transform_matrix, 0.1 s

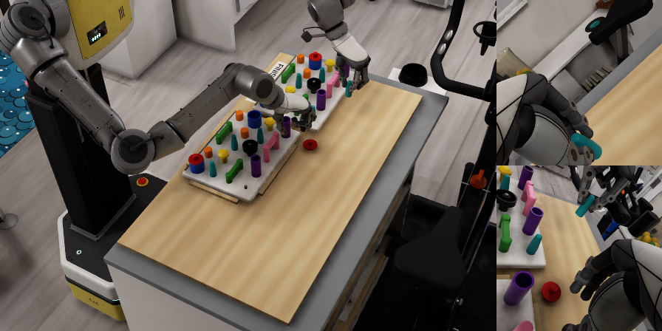R 644 94 949, 0 1 -100, 63 78 0, 38, tips 14 23 134, 26 78 135, 7 78 135, -10 43 71. L 721 292 983, 0 0 -100, -98 17 0, 9, tips 16 -36 134, 26 -60 136, 7 -61 135, -11 -47 60. Base. Camera 1244 -1077 2190, -37 58 -72, 87 50 -5
right matrix: -0.778 0.629 -0.004 0.644 0.629 0.778 0.006 0.094 0.007 0.002 -1.000 0.949; gripper: 0.038; thumb: 0.014 0.023 0.134; index: 0.026 0.078 0.135; middle: 0.007 0.078 0.135; ring: -0.010 0.043 0.071
left matrix: -0.174 -0.985 0.004 0.721 -0.985 0.174 -0.002 0.292 0.001 -0.004 -1.000 0.983; gripper: 0.009; thumb: 0.016 -0.036 0.134; index: 0.026 -0.060 0.136; middle: 0.007 -0.061 0.135; ring: -0.011 -0.047 0.060
base: 0.000 0.000 0.000

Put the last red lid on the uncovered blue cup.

right matrix: -0.788 0.615 -0.001 0.661 0.615 0.788 -0.003 0.134 -0.001 -0.003 -1.000 0.931; ring: -0.011 0.043 0.072
left matrix: -0.174 -0.985 0.003 0.720 -0.985 0.174 -0.001 0.292 0.000 -0.003 -1.000 0.982; gripper: 0.000; thumb: 0.017 -0.050 0.130; index: 0.023 -0.049 0.132; middle: 0.006 -0.058 0.133; ring: -0.011 -0.046 0.060
